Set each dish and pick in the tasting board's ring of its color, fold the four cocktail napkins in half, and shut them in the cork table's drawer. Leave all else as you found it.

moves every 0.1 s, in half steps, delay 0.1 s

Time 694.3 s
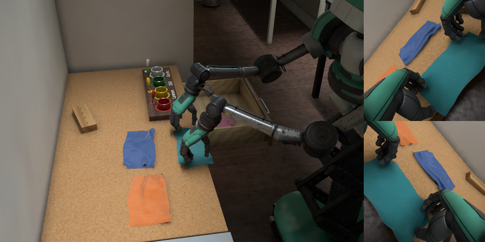C534 R502732586520598508410521461040t515519624i521574625m504574625r487574621l473576609e585696634 L511733541521598496597479485040t515481625i521426625m504426625r488426622l472424609e600687500

R500508500 L500508500
hold
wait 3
R500500500
L500500500
R500502500
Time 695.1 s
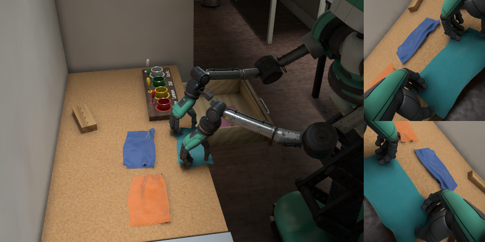C534 R501735586519598508410521461040t515519624i521574625m504574625r487574621l473576609e586697634 L511736541520598496597479485040t515481625i521426625m504426625r488426622l472424609e600688500

L500502500
R502504500 L500502500
L500502500
R500504500 L500504500
R502504500500502500500
R504504502 L496502501500502500500
R505504507502504498500i500501501 L491502505500506498500
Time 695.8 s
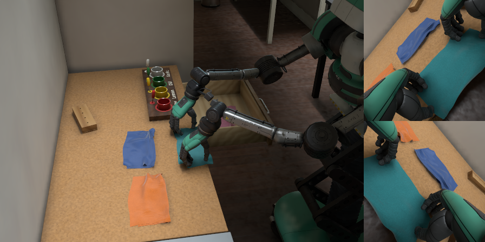C534 R501736586518598508410520462039t515519624i521574625m504574625r487574621l473576609e586697634 L510736541520598496597480485039t515481625i521427625m504426625r488426622l472424609e600688500

R507504509502506498500 L489502507500508498500i500498501
R509504509500508498500 L487502508500510500500
R511506511500508498500i500499500 L487500508500510500500
R510506513500508498500 L485502508500510500500i501495501
R510504513502508498500 L485502508500510500500
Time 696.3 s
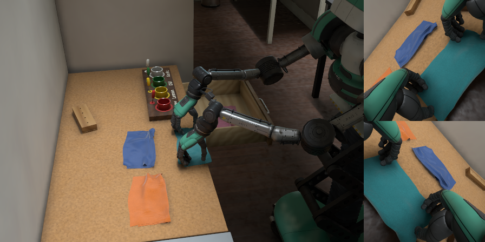C534 R503736588519598507408520466040t515519624i521575626m504574625r487574621l473576609e587699635 L508736542520598495595479478038t515481625i521428625m504426625r488426622l472424609e598687503

R511504511502508498500i500499500 L485502510500510500500i501495501
R509504509500508498500 L487502508500510500500i500494501
R507504509500508498500 L487502508500508500500i500494500
R507504509 L489502505500506500500i500494500
R505504507502504500500i499499500 L494502503500504500500
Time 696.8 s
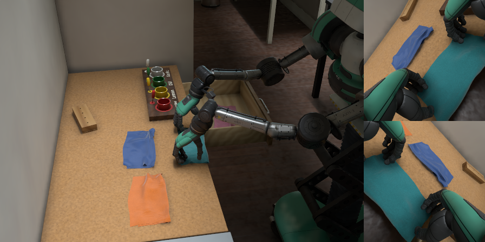C534 R505736590520598505406520472040t515519624i521574626m504574625r487574621l473576609e589701637 L504736544519598494593479471039t515481625i521428626m504426625r488426622l472424609e596684508

L496500501500504500500
hold
L498502502i500495501
R502504502500500498500
hold
L500502500i501497500
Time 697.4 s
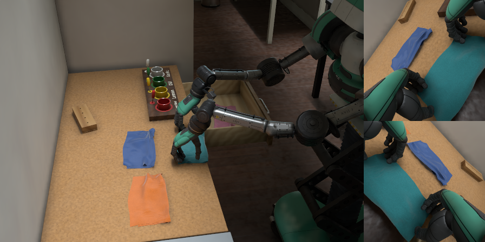C534 R506736591519598505405520474039t515519624i521573626m504574625r487574621l473576609e590702638 L503736544519598493593480468040t515481625i521425626m504426625r488426622l472424609e595683509

R500504502
R500498502i501500499 L500498500
R500488502 L500488500
R504474502i501501500 L506474501i500498500
R512460501500500502500 L514458502500500502500i499502500
R520462500499500508500 L520460502501498508500i499503500
R520476500498498516500i499500500 L520474502500496514500
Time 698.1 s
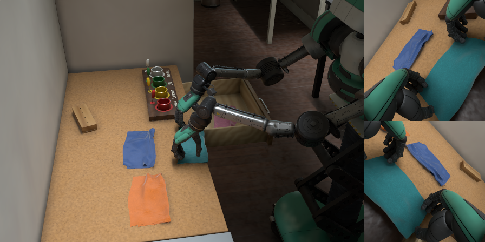C534 R506731591519598505405520474039t515519624i522574625m504574625r487574621l473576609e589701639 L504732545519598493593480468041t515481625i521423625m504426625r488426622l472424609e595683507

R516490500497498522500 L518490502502496520500i500502500
R514498502495498524500 L518498504501496524500
R518498500495498526500 L522498505501494524500
R522498503495498526500 L526498505501494524500
R524496501497496524500 L528496505501496524500
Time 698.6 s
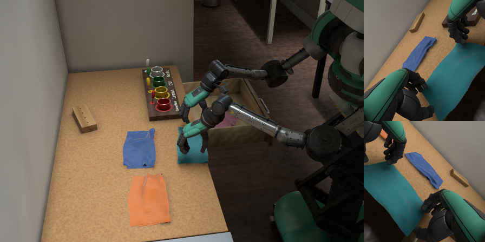C534 R510728591501600503404502473040t515519624i521574625m504574625r487574621l473576609e596708646 L508728546502600494596497472039t515481625i521426626m504426625r488426622l472424609e602690496

R524498501497496524500 L528498503501496524500
R524498501495498524500 L526498505501496524500
R524500501495498524500 L528500505501494522500
R524500503495498524500 L528498505501494522500
R522500503497498524500 L526498503501496524500
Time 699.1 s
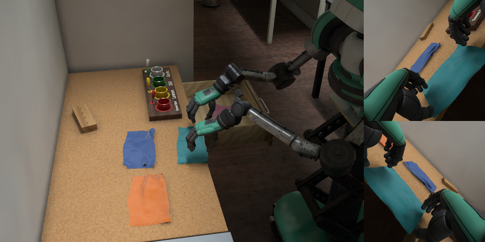C534 R515727592480598499406480471040t515519624i521574625m504574625r487574621l473576609e606715653 L514727547481598495595518476039t515481625i521426626m504426625r488426622l472424609e612696488

R522502503495498526500 L524500503501496524500
R520504500495496526500 L522502505501496524500
R522508501497498524500 L522506505499494524500e530520488
R522510501497498524500 L524508505499496524500e531520490
R524514501497498524500 L526512505499496524500
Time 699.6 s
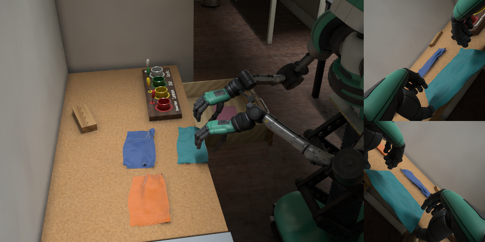C534 R519728592459591495414460470039t515519624i521574625m504574625r487574621l473576609e618719659 L519727548460592495590538480039t515481625i521426626m504426625r488426622l472424609e620702484

R524516501497498526500 L524512505499498524500
R524522501499498526500 L523516507499498526500
R522522501499498526500 L522520505499498526500
R520522500499498524500 L520522504499496524500
R518520500497498524500 L518518502499496524500
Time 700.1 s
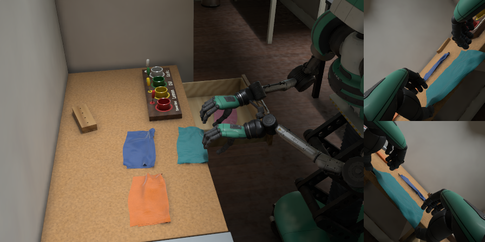C534 R524732592440580493425441469039t515519624i521574625m504574625r487574621l473576609e632723662 L525730549442581493581556482039t515481625i521426626m504426625r488426622l472424609e630709484

R512524499497498526500 L514518504499498526500
R508528499497500526500e562520455 L512518503497498526500
R492534497499500522500e546520439 L500522502497498524500
R468534496500500516500e519518432 L480528500497498522500
R452528494499500510500e485512446 L462528495498500516500
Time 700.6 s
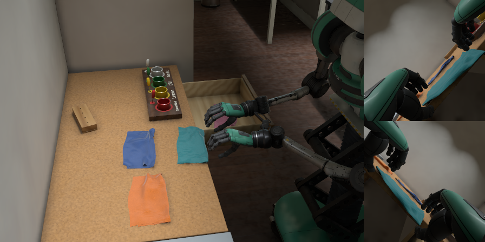C534 R526738592425566491439426470039t515519624i521574625m504574625r487574621l473576609e646728653 L527734550426567491567572482039t515481625i521426626m504426625r488426622l472424609e638715487

R450514494499500506500e463504473 L456516495
R460502495 L462502495
R474498497 L474500497
R486500498 L486498498
hold
